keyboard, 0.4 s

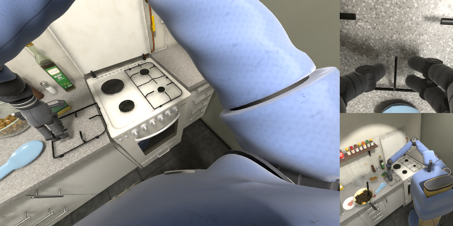R -504 475 234, -12 99 -8, 56 0 -83, 28, tips 0 -26 177, 15 25 178, -15 25 178. Base. Camera 514, 0 82 58, 100 0 0

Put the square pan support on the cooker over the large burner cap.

> x17 thumb 0 5 0 index 0 -5 0 middle 0 -6 0
